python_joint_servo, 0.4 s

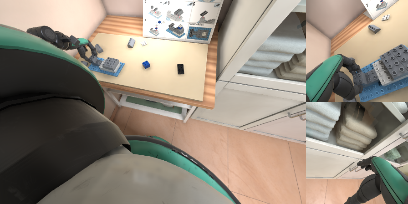R joints 98 80 -97 111 -121 58 -129, 527 -359 115, -1 0 -100, 99 -17 -1, 96, tips 15 -12 123, 21 106 124, 4 106 125, -13 107 122, -28 104 102. L joints -27 36 59 109 58 -72 -9, 304 607 59, 2 -1 -100, -94 -34 -1, 25, tips 10 -25 124, 25 -63 126, 5 -66 125, -10 -43 56, -22 -41 51. Torso joints 235. Base. Camera 112 39 465, 32 30 -90, 56 -82 -8
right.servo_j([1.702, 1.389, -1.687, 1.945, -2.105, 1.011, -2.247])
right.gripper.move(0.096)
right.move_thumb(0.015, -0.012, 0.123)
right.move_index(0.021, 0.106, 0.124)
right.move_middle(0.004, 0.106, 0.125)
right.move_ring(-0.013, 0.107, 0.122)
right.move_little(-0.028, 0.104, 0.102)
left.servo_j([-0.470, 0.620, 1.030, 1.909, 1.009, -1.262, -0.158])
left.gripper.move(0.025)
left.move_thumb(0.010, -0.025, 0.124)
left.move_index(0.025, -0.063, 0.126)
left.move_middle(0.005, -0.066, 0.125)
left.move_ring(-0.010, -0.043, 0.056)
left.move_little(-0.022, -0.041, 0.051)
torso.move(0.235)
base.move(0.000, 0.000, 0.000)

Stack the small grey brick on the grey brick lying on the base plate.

left.servo_j([-0.470, 0.579, 1.007, 1.986, 0.867, -1.239, -0.013])
left.gripper.move(0.010)
left.move_thumb(0.020, -0.065, 0.106)
left.move_index(0.021, -0.043, 0.118)
left.move_middle(0.005, -0.045, 0.114)
left.move_ring(-0.011, -0.043, 0.055)
left.move_little(-0.021, -0.041, 0.051)
